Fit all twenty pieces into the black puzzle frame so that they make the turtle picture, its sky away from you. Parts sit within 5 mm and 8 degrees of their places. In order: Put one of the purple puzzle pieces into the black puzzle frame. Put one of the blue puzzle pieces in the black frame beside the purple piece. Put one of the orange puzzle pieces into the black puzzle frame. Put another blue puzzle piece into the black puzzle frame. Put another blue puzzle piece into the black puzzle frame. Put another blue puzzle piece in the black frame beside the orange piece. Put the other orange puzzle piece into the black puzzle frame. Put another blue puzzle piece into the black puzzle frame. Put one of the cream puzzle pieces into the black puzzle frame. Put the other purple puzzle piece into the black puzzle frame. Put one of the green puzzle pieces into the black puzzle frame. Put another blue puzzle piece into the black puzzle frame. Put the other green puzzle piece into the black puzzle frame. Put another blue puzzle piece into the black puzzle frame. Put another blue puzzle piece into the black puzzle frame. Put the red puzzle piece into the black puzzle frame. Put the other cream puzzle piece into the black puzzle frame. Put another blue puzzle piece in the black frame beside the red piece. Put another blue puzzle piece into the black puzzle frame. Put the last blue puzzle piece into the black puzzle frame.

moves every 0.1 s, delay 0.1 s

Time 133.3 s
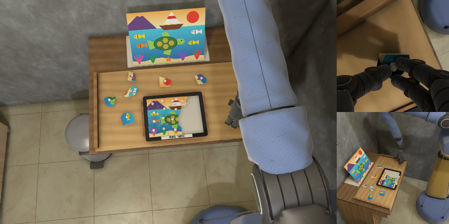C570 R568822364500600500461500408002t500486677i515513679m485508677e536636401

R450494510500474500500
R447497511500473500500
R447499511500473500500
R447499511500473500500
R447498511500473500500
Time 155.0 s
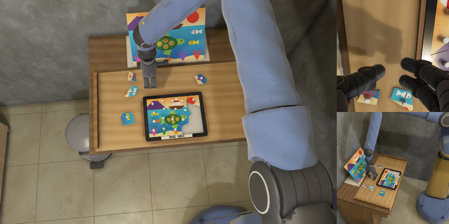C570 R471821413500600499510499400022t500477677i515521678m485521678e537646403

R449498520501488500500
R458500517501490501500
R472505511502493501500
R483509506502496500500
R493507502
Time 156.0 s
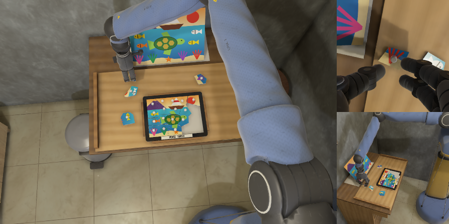C570 R450824421500600500526500403022t500477677i515521678m485521678e533666403

R503505500t500506500i500495500m500495500
R505510500
R505513500t500506500i500495500m500494500
R503511500t500506500i500495500m500494500
R502507499t500506500i500495500m500494500
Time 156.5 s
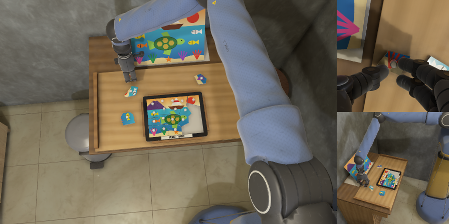C570 R451829422500600500526500403010t500484677i515516678m485515678e532670402

Rt500506500i500495500m500494500
Rt500501500i500499500m500494500
Rt500502499i500498499m500499499
Rt500505498i500495498m500498499
hold
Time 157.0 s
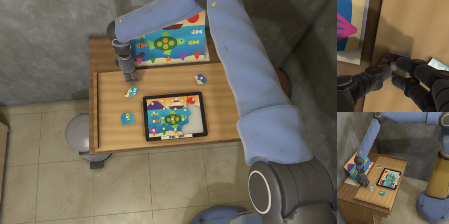C570 R451830422500600500526500403003t500487677i515514679m485509678e532670402

Rt500505498
Rm500499499
hold
hold
R501492500
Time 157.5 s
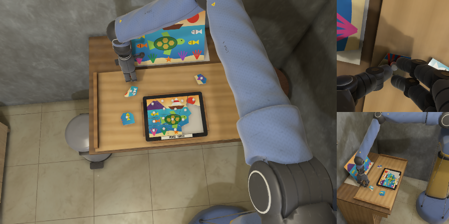C570 R451830422500600500526500403001t500488677i515514679m485508677e532670402

R502485499500499500500
R508479494500496500500
R516478487500491500500
R528482476500484501500
R539488467499477500500
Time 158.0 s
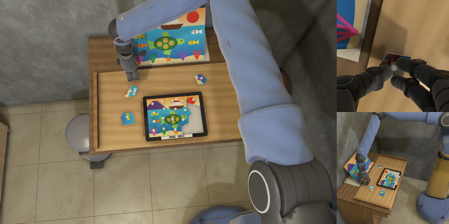C570 R457822417500600501538501407001t500488677i515514679m485508677e535657403

R546494461499473500500
R548497459499471500500
R550498458499471500500
R549499459499472500500
R549499459500471500500
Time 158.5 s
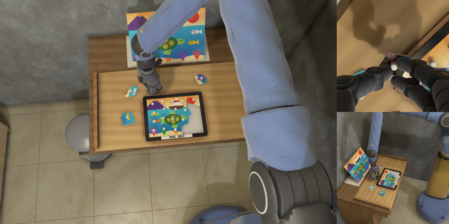C570 R481821396500600501578500437001t500488677i515514679m485508677e537639402

R549499458500471500500e502486498
R549498458499471500500
R549499458499471500500
R549499459499471500500
R548499459499472500500
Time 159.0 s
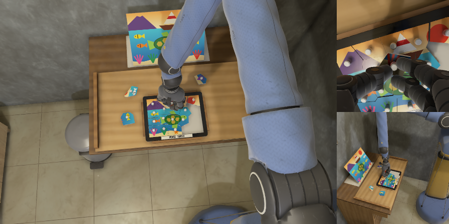C570 R506821375500600501599500485001t500488677i515514679m485508677e537632401

R548499459500472500500
R547499459500472500500
R543499464499475500500
R536499471499480500500
R525502479499486500500
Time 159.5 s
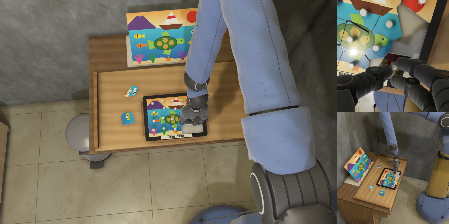C570 R528821356500600500595500531001t500488677i515514679m485508677e535633401

R515506487500491500500
R507510493
R503512497
R501508499
hold
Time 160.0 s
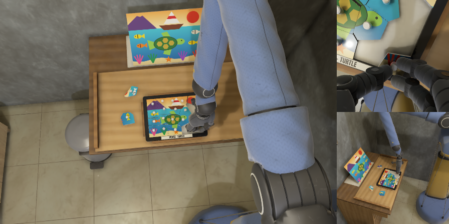C570 R532826353500600500592500538001t500488677i515514679m485508677e536639402

hold
hold
R501500499
R501502498
R502503498500501500500
R501503499
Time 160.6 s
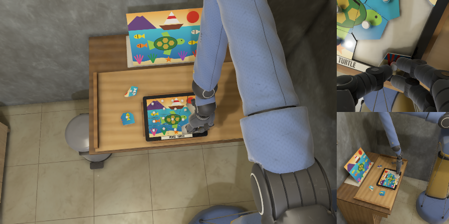C570 R532827352500600500592500538001t500488677i515514679m485508677e536641402

R501503499
R502503498
R503502497
R503500497
R503500498
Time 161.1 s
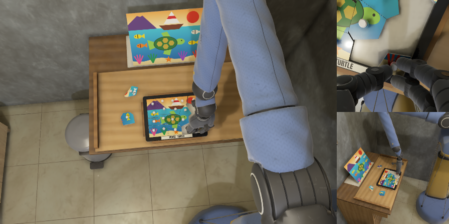C570 R533829352500600500593500537001t500488677i515514679m485508677e536643402

R502501499
hold
hold
R501499499500498500500t500503499
Rt500501500i500499500
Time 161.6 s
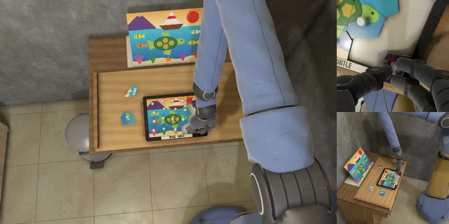C570 R533829352500600500593500538001t500488677i515514678m485508677e536643402

R501499499500498500500t500499500i500501500m500501500
Rt500498500i500502500m500503500
R501498499t500496500i500504500m500504500
R501496499t500495500i500505500m500505500
R501491499t500491500i500508500m500510501
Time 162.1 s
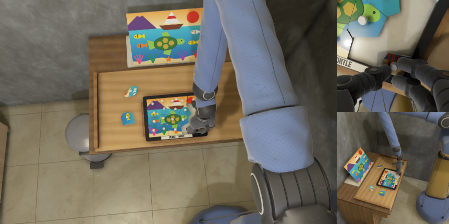C570 R533829352500600500592500540007t500485677i515517679m485511677e536643402

R500486499i500504499m500510501
R494483503500501500500
R485483509m500504501
R470487517500502500500
R458492524500502500500
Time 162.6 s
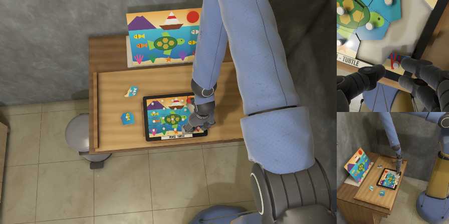C570 R529822354500600500592500539022t500477677i515522678m485521678e535634401

R450496528500502500500
R448498530500503500500
R447498530500503500500
R447498530501503500500
R447498529501503500500
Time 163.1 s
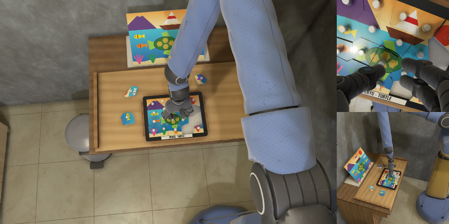C570 R502821369500600499594500534023t500477677i515522678m485521678e535634401

R447499530
R448499530500502501500
R447498530500503501500
R448498530501503500500
R448498529501503500500
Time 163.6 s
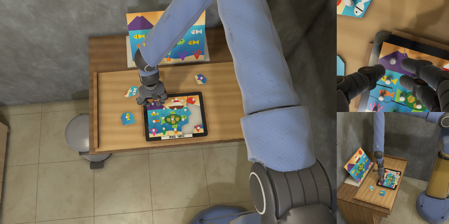C570 R474821386500600499595500530023t500477677i515522678m485521678e535645402

R455498526
R462499522501502501500
R474505514
R484510508501501500500
R494508503
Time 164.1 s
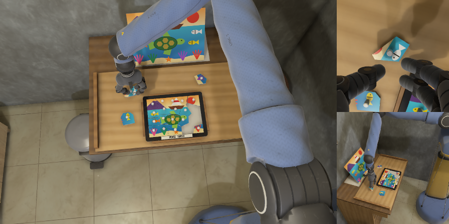C570 R455823397500600499596500526023t500477677i515522678m485521678e533661403

hold
R501498499501500501500
hold
hold
R500504501t500505500i500497501m500496500
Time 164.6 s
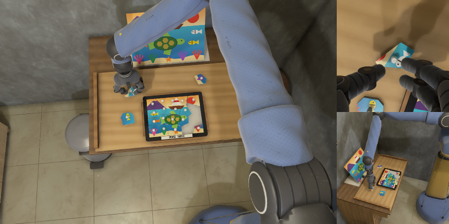C570 R453824398500600500597500526023t500477677i515522678m485521678e533662403

R500510502t500506500i500496501m500495500
R500513502t500506500i500496500m500495500
R501511502t500506500i500494500m500495500
R501506499t500506500i500494500m500495500
R501501499t500506500i500495500m500495500
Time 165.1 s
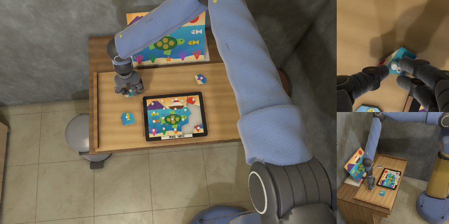C570 R453830399500600500596500526009t500484677i515517678m485516678e533668402

R501498499t500506500i500494500m500494500
Rt500501499i500499499m500494499
Rt500503499i500497499m500499500
Rt500505498i500495498m500499499
Rt500506498m500499499
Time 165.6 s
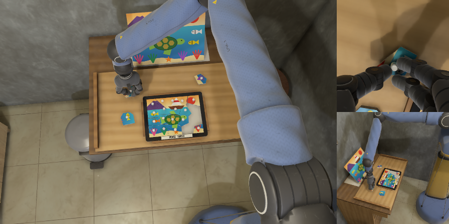C570 R453830399500600500597500526002t500487677i515515679m485509678e533668402

Ri500494498
hold
R501493499
R502486499500501500500
R509479497500504500500
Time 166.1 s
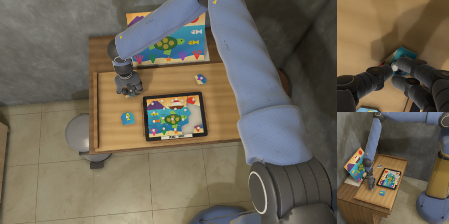C570 R453829399500600500597500526001t500489677i515515679m485508677e533665403

R519478494500509500500
R533482491500517500500
R547488487500524500500
R554493485499527500500e506463498
R557497485499529500500e507469498
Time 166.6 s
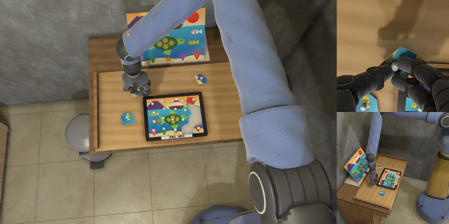C570 R468821395500600501600500498000t500489677i515515679m485508677e535645402

R558499484499530500500e507474498
R558499484499530500500
R558499484499530500500
R558498484499530500500
R558498484499530500500
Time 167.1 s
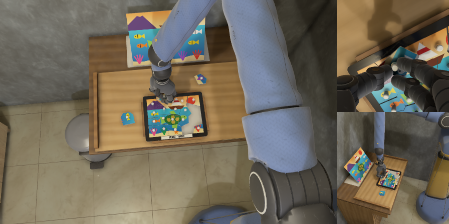C570 R498821387500600500585500447000t500489677i515515679m485508677e538631401

R557499484499529500500
R550499486500526500500
R542499488500521499500
R529502492499515499500
R518506495499509500500
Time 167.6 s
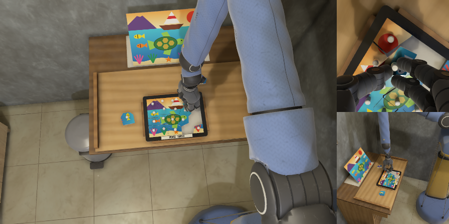C570 R523821380500600500553500415000t500489677i515515679m485508677e539627400

R509510497500504500500
R503512498
R501508499
R501502499500500500500
hold
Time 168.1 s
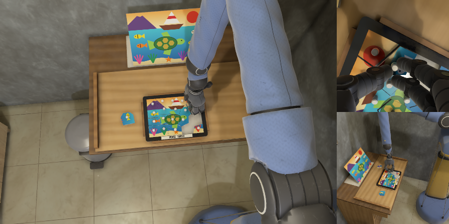C570 R526826379500600500548500412000t500489677i515515679m485508677e539632401

hold
R500499499506501499500
R499500500510502498500
R498501498510501499500
R499502498508500499500
